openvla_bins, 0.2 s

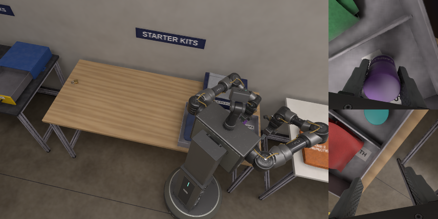R 762 193 1769, -5 58 81, 79 -47 39, 68. L 662 103 1984, -4 58 81, 79 -47 38, 45. Base. Camera 1681, 5 -58 -81

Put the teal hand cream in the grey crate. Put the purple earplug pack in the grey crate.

128 128 128 128 128 128 157 128 129 130 128 128 128 93 128 128 128
